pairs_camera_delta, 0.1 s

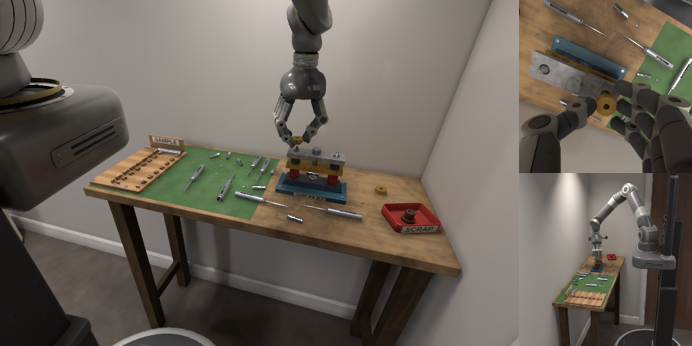R 105 -104 707, -2 86 51, -100 3 -9, 27, tips 0 -25 175, 30 21 177, 0 25 178, -30 19 177. Base. Camera 1254, 2 -86 -51

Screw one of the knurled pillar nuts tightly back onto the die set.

position x=+2 y=+5 z=+0 rotation rx=+0.6 ry=-0.7 rz=+1.3 grip=-15 thumb thumb_x=+0 thumb_y=+5 thumb_z=-2 index index_x=+0 index_y=+0 index_z=-1 middle middle_x=+0 middle_y=-7 middle_z=-2 ring ring_x=+0 ring_y=+0 ring_z=+0 | base forward=+0 left=+0 turn_left=+0.0
